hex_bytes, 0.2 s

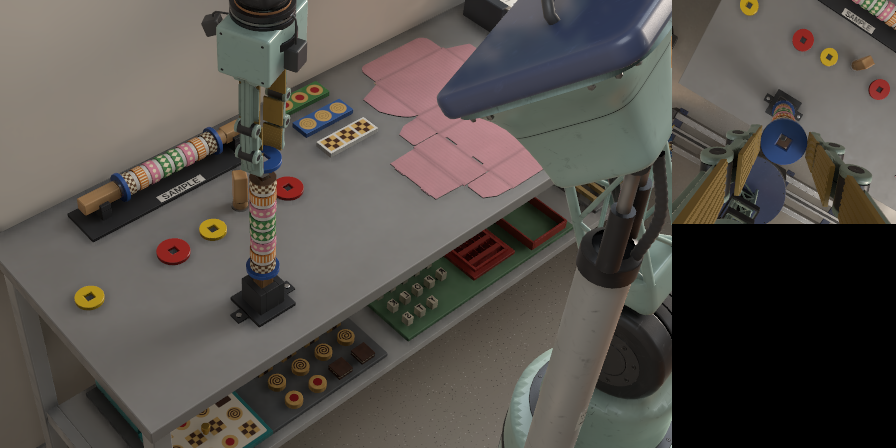R -60 1109 1253, 0 100 0, 43 0 90, 55. Base. Camera 1463, 3 71 70, 100 -4 0

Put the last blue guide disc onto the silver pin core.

8047FF87B81B80281CB8E800800800
